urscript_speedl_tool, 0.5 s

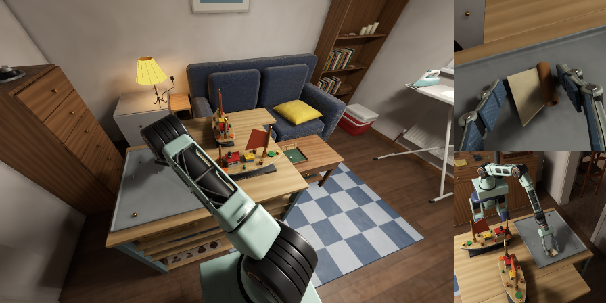R -349 682 694, -23 58 78, 96 0 29, 76. Base. Head -16 45. Camera 1532, 0 71 71, 100 0 0

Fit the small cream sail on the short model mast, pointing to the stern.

speedl(in_tool([-0.001, 0.000, 0.000, 0.00, 0.00, 0.00]), a=5)
rq_move(189)
set_base([0.000, 0.000, 0.000])
set_head([0.00, 0.00])
